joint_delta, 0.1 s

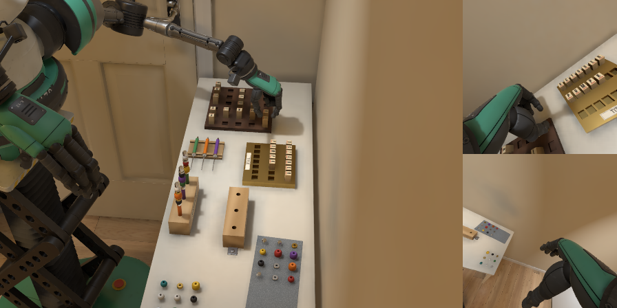R joints 99 79 -45 121 -88 104 -140, 367 -307 479, -1 0 -100, 100 0 -1, 96, tips 15 -12 123, 21 106 124, 4 106 125, -13 107 122, -28 104 102. L joints 8 63 -10 102 42 -57 34, 498 428 81, 1 0 -100, -97 -23 -1, 11, tips 15 -28 124, 15 -65 125, 7 -43 74, -10 -40 66, -21 -39 60. Torso joints 304. Base. Camera 795 -789 1036, -24 71 -66, 95 31 0

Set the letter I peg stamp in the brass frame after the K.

R500500500500499500499500t500500500 L451526529479534547473499t500500499i500500500m500500500l500500500 B500500500
